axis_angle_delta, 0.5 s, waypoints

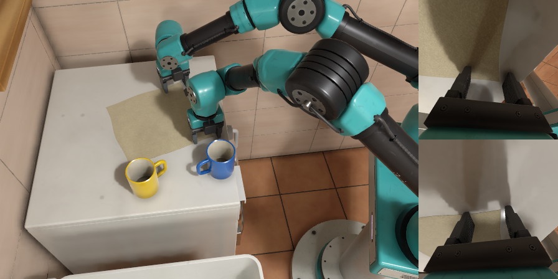R 810 -208 13, 1 1 -100, -78 -63 -2, 62. L 657 -27 13, 1 1 -100, -85 -53 -2, 63. Camera 464 618 898, 16 -57 -80, -97 -24 -3

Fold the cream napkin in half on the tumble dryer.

right position: -0.2 -0.3 -0.2; rotation: 0.88 -0.44 -0.19 0.2; gripper: 4.3
left position: -0.3 -0.3 -0.1; gripper: 3.1
